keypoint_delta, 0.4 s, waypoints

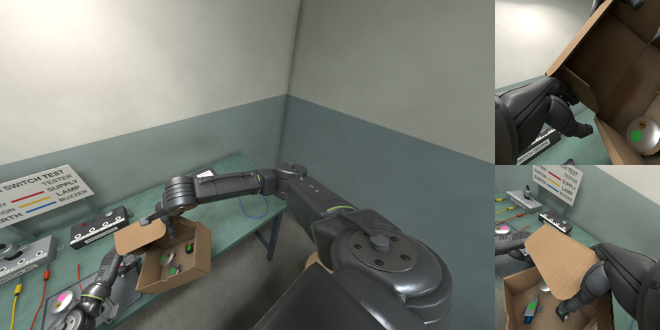R -252 467 271, -15 96 -24, -67 8 74, 78, tips 10 -8 103, 17 82 105, 4 83 105, -10 83 102, -23 83 88. L -373 579 244, 22 63 75, 16 73 -66, 47, tips 13 -9 105, 11 -66 105, 2 -69 105, -11 -70 102, -23 -71 92. Base. Camera 1504, 0 64 77, 100 0 0

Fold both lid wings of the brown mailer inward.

R468517483511500514532505486t506507502i500500500m500500500r500500500l500499500 L508496502502503497505496502t500500500i510495501m501500500r500500500l500501499 B500500500
